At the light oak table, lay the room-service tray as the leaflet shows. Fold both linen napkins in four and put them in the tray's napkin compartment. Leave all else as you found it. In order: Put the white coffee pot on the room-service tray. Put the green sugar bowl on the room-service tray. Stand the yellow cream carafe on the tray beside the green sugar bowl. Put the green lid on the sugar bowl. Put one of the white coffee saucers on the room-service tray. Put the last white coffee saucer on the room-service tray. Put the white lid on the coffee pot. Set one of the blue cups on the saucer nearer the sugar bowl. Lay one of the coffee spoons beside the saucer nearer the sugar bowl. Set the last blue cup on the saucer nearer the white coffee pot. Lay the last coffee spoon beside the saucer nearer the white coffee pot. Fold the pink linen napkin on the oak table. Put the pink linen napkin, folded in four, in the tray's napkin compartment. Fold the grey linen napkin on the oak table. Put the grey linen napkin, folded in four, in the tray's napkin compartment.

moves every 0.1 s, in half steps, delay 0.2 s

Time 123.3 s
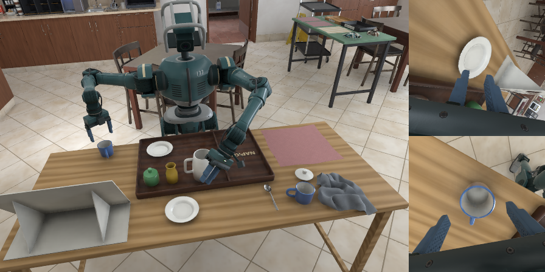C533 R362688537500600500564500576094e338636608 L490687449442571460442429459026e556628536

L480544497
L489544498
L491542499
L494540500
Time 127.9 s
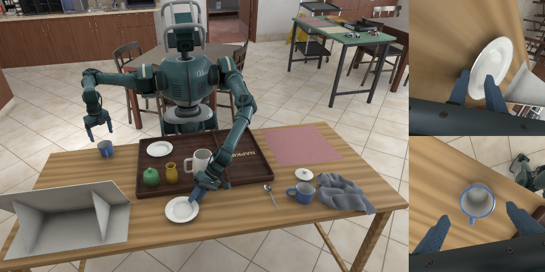C533 R362688537500600500564500576094e338636608 L479710445442571460442429459026e540646532

L500500500500500500492
hold
L500500500500500500495
hold
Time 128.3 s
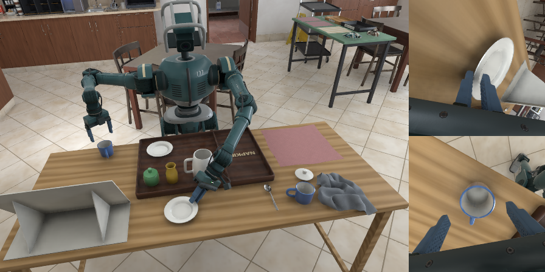C533 R362688537500600500564500576094e338636608 L479710445442571460442429459012e540646532

L500500500500500500496
hold
hold
L500506500501500497497
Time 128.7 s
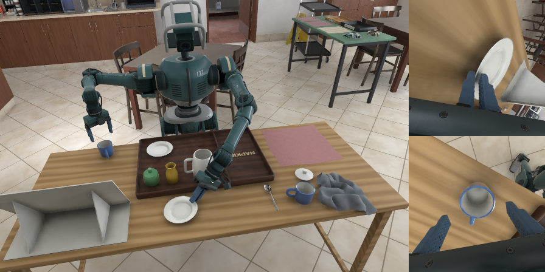C533 R362688537500600500564500576094e338636608 L479709445441570459443429460008e541646532

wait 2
L497502499
L497496497
L494490496502500499500
L494486496500500500497
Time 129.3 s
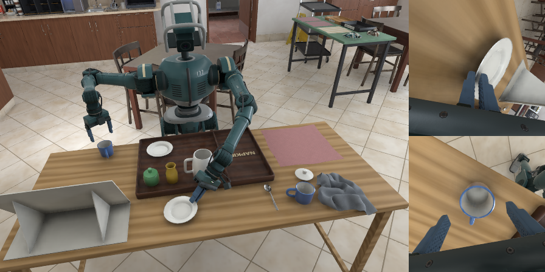C533 R363688537500600500564500576094e338636608 L479708445441570459443428460008e541646532

L493482494
L494476496498500501497
L496474495
L499474496499498503500
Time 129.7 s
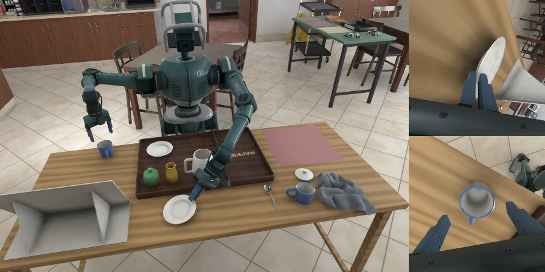C533 R362688537500600500564500576094e338636608 L478704444440569459444427461005e540645532

L499470498499498503500
L499464498497500503497
L500460500497500503500
L502460499496500506500
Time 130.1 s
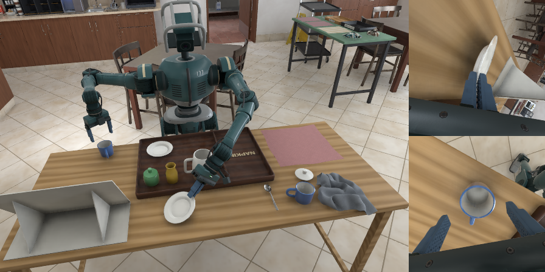C533 R362688537500600500564500576094e338636608 L477698443439567457445426461003e542641532

L504460499495500508500
L502464499
L502470499498500505500
L502476499498500505500
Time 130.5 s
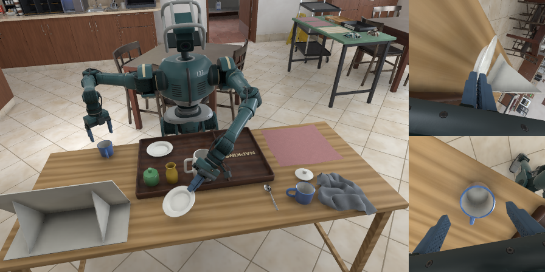C533 R362688537500600500564500576094e338636608 L478690443437563455448422463003e545638532

L502488499497500503500
L500496500
hold
hold
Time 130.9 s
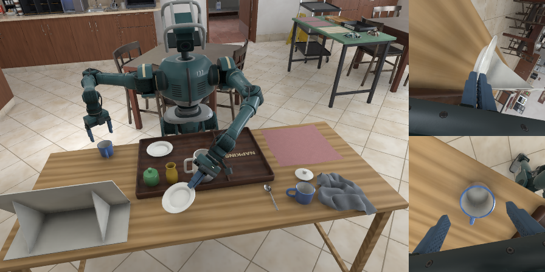C533 R363688537500600500564500576094e338636608 L478686443435561454450421465003e547636533

hold
L518488502
L536476505499502503500
L553462510
L561456515498502505500
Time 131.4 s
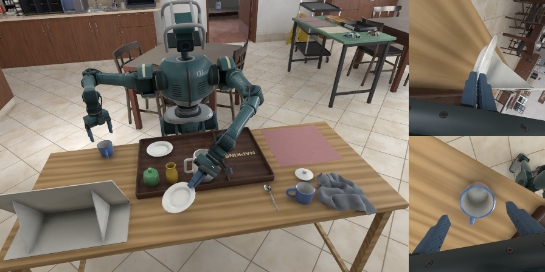C533 R362688537500600500564500576094e338636608 L479686443435561454450421465003e548635533

L567450519498504505500
L569454523
L566456526497504503500
L565462531497506503500
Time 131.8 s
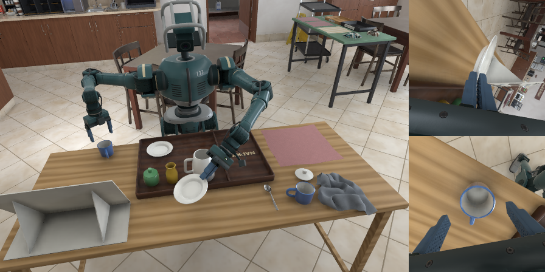C533 R362688537500600500564500576094e338636608 L492677446433559455452419467003e560632538

L564468533499506503500
L560474535499506503500
L557484536499508503500
L557492538499508503500
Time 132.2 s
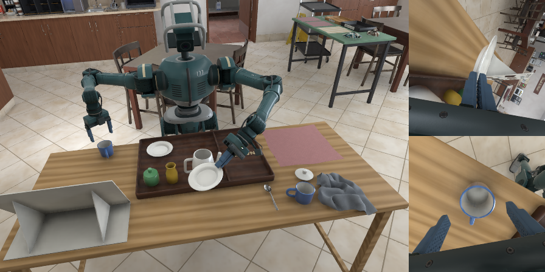C533 R363688537500600500564500576094e338636608 L506668453430557456452418469003e573629546

L558498546498510501500
L557500555498510501500
L558498563499512503500e545502551
L559500570501514502500
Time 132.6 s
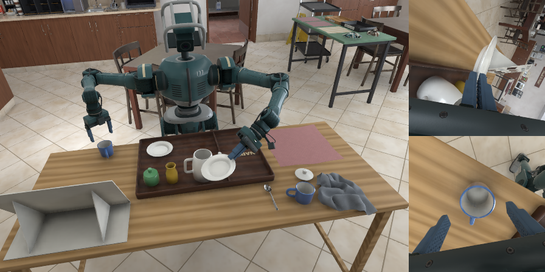C533 R362688537500600500564500576094e338636608 L519666462427556460451417473003e582630555

L556500575500516500500
L552500581500516500500
L546498583500518500500
L540498583500518500500
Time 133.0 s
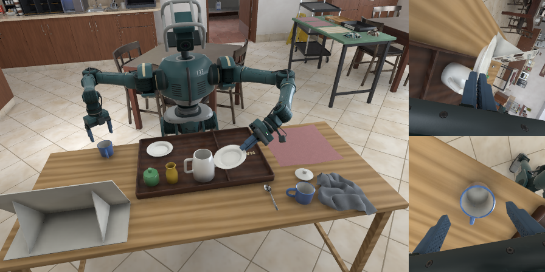C533 R362688537500600500564500576094e338635608 L532666477423556468449417479003e592631567

L532498580500518500500
L523500579503518501500
L511500573503520501500
L498500569500520500500
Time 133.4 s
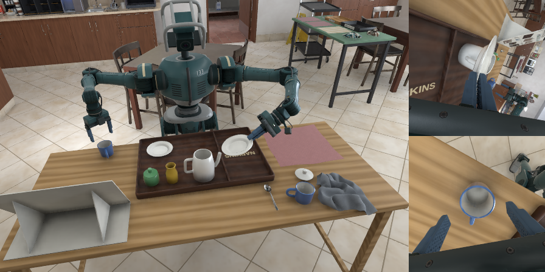C533 R362688537500600500564500576094e338635608 L541666495420556477446417486003e599632581

L482504567500518500500
L467510566500520500500
L452516565499522498500
L441522565501522497500
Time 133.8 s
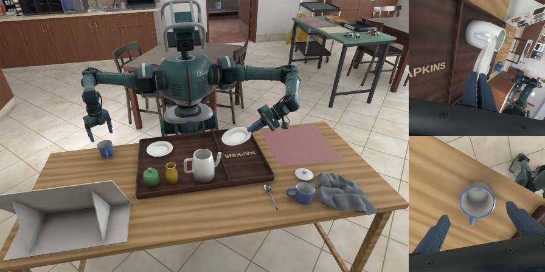C533 R362688537500600500565500576094e338635608 L540667510418556489444417493003e601634589

L432526564501522497500e497498499
L429528561501522497500
L427528555499522498500
L427532549499520498500
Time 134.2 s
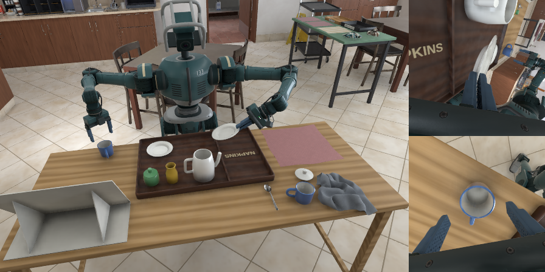C533 R362688537500600500564500576094e338636608 L528671524419558503442419502003e602634592

L431534543500516496500
L436532535500514496500
L444532528499512496500
L452534520499510496500
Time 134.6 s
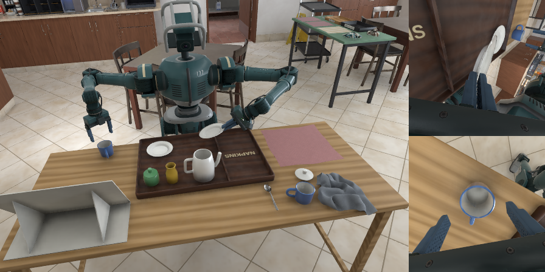C533 R362688537500600500564500576094e338636608 L512678535422561514440421511003e601635586

L457536516498508494500
L461538515498506494500e480498458
L466538511498506494500e481500460
L472534506498504494500
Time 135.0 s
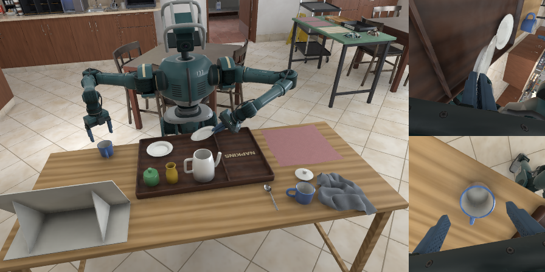C533 R362688537500600500564500576094e338636608 L501686540426564520438423517003e598636577

L478528504498502494500
L485518501
L492510501
L497502499500500500500
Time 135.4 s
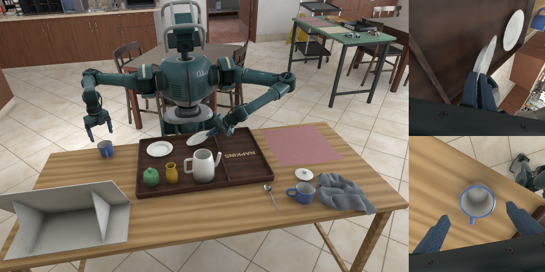C533 R362688537500600500564500576094e338637608 L495694542429568521435426520003e594636570

hold
hold
hold
L500502500502500499505
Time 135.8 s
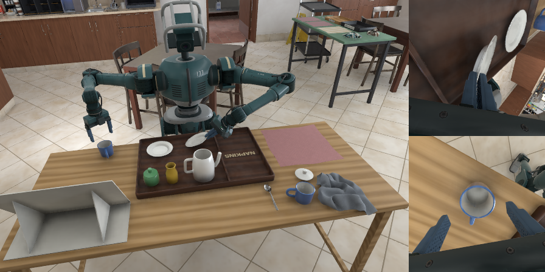C533 R362688537500600500564500576094e338637608 L494695542430568521435427520003e593637569

L500508500
L500510500
L501510502501500502500
L501512502
L500512500
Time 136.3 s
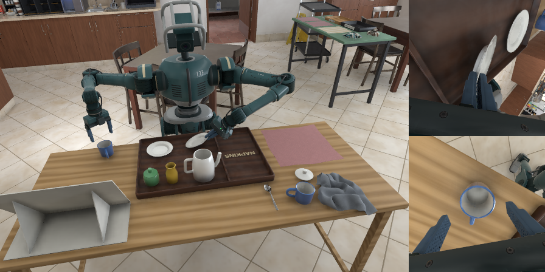C533 R362688537500600500564500576094e338637608 L494696542430569521434427520003e593637568

L500510500
L500510500
L500510500
L500512500
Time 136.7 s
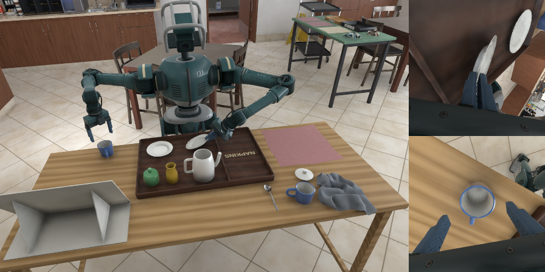C533 R362688537500600500564500576094e338637608 L494699542430568522435427520003e593638568

L498514501
L498498501500500500500
L498494501499500498505
hold
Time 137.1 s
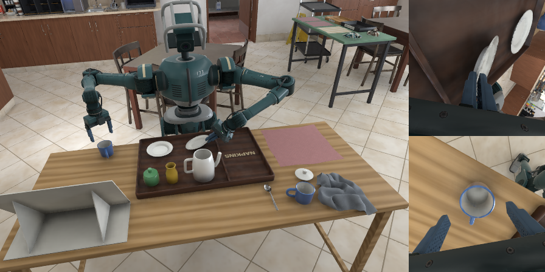C533 R363688537500600500564500576094e338637608 L494701542429567522436426519004e593640568

hold
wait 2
L498500501500500500508
L498504501
L500506500499500498500
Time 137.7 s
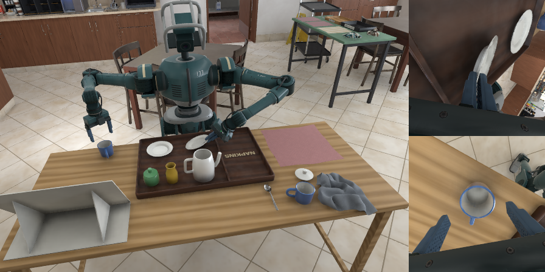C533 R362688537500600500564500576094e338637608 L494700542430568522435426520004e593639568

L500508500
L500508500
L501510502
L501510502
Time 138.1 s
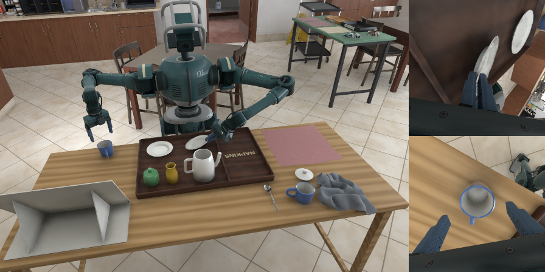C533 R363688537500600500564500576094e338637608 L494701542430568522435427520004e593640568

L500510500501500497508
L500510500
L499508503
L499508503
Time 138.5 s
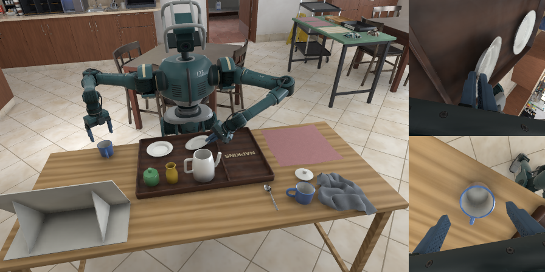C533 R363688537500600500564500576094e338637608 L494702541430568522435427519005e593640568

L501510502
L501510502
L501510502499500498508
L501510502
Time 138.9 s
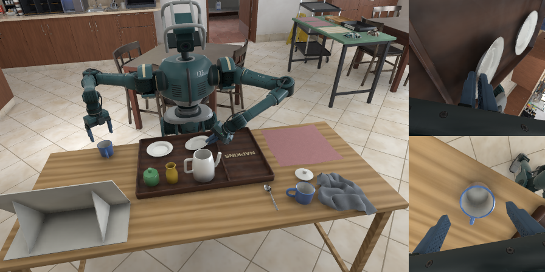C533 R363688537500600500564500576094e338637608 L495703541430568522435427519006e593641568

L500508500
L500508500
L500508500
L499510503500500500508
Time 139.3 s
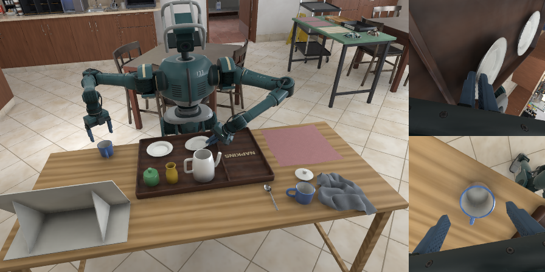C533 R363688537500600500564500576094e338637608 L495705541430568521435427519006e593641568

L499510503
L500508500
L502506499
L502508499
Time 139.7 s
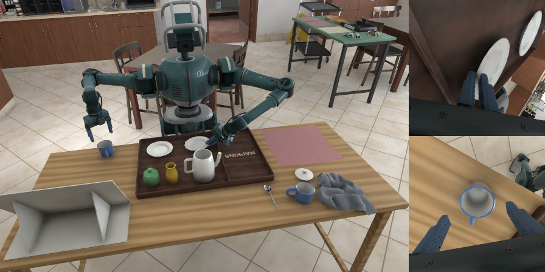C533 R362688537500600500564500576094e338637608 L495707542430568521435426519007e592642568

L502508499
L502508499499500498508
L500508500
L500508500
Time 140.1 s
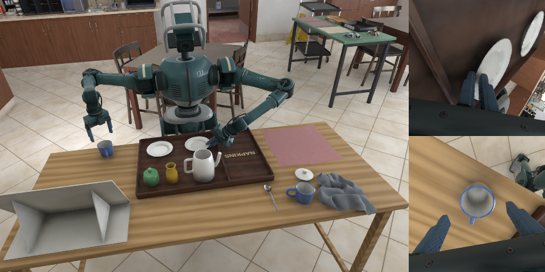C533 R362688537500600500564500576094e338637608 L495708542430568522435426519008e592643568

L500504500
hold
hold
L498500501499500498510
L498500501499500498507
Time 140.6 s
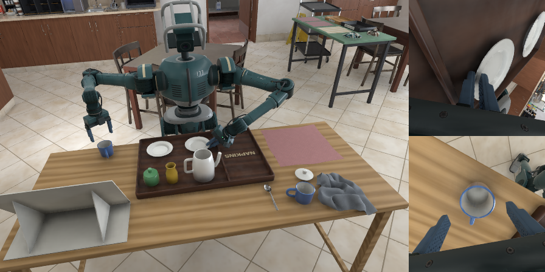C533 R362688537500600500564500576094e338637608 L495709541430568521435427519008e592644568

hold
L499500498499500498500
L501496497
L506494498
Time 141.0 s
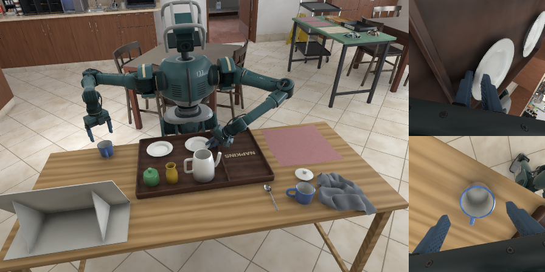C533 R362688537500600500564500576094e338637608 L495709542430569521434427519015e592643567

L509490496
L515484494
L519478493
L521478494
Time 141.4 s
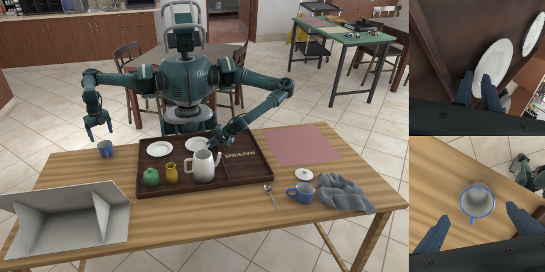C533 R362688537500600500564500576094e338637608 L496707541431569521434427520015e593643568

L514486497
L504494499
hold
hold
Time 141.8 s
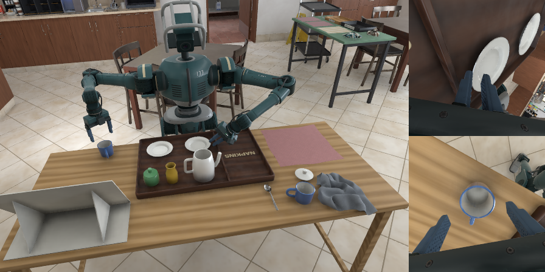C533 R362688537500600500564500576094e338637608 L500703540431569521434427520015e595641571

L512484498500500496503
L525466493499498492508
L540450487500496489500
L552444485501494487503
L561454479502492482500
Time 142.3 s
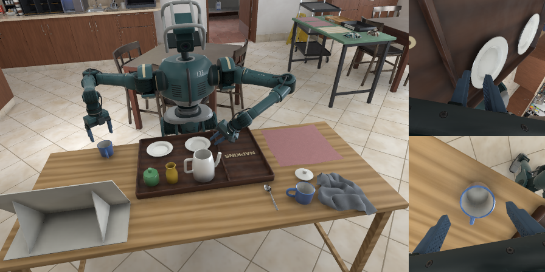C533 R362688537500600500564500576094e338637608 L502700539433571520432430519023e595638573

L565468475502492482504e506470521
L572478469503492480500
L578482462503490480503
L582486456500490478500
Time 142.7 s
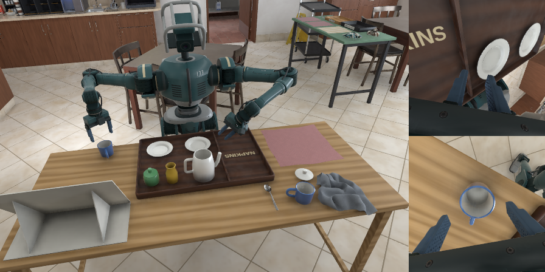C533 R362688537500600500564500576094e338637608 L515690535440578518423438515030e598632579

L585488453500488478503
L588490450500488478500
L589492447500488478500
L587494448500488477500
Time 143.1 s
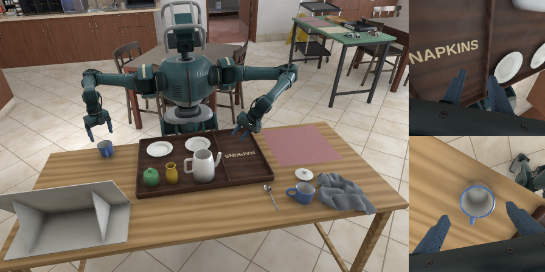C533 R362688537500600500565500576094e338637608 L533686526452587514413451507036e599629581

L585494448500488478503e492482484
L583496449499486481500
L580498451499486481500
L575502456499488481500
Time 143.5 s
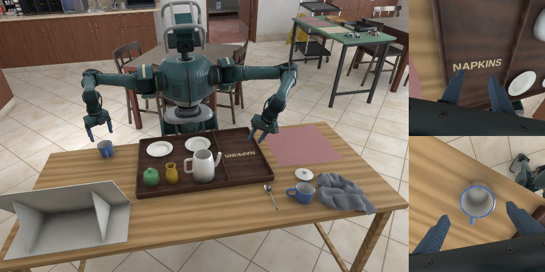C533 R362688537500600500564500576094e338637608 L552684515465593511406465499039e597626579

L572502458498488484500
L569506461499488485500
L567508462499488485500
L566510464498488484500
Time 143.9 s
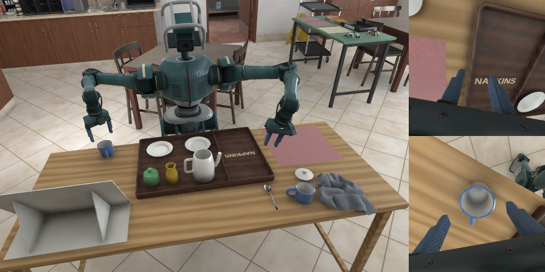C533 R362688537500600500564500576094e338636608 L569684505476597507403477489039e595625574

L562514466499488485500
L560518467497488486500
L560520467497488486500
L558522467498488488500
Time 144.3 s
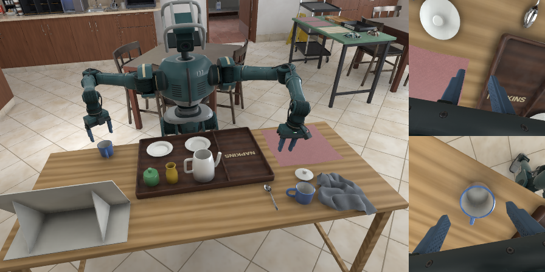C533 R362688537500600500564500576094e338636608 L583686497486599505403487480039e592625569

L557526470496488489500
L551526472496490489500
L544522475496490491500
L532518482497492493500
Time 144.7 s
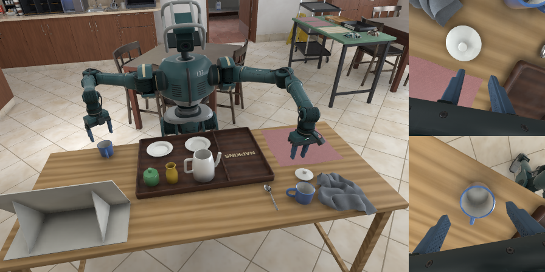C533 R362688537500600500564500576094e338636608 L596691490494600502404495472039e589628563

L521514488498496494500
L512508493
hold
hold
